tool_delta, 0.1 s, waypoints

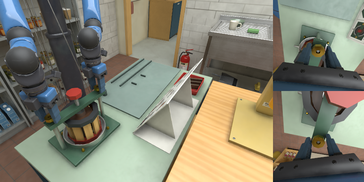R -313 413 397, 0 100 0, 99 0 -16, 43. L -178 414 580, 0 100 0, 85 0 -52, 42. Base. Camera 1420, -1 60 80, 100 1 0

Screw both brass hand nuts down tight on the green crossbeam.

R500500499500500427500 L501500500500500426500 B500500500
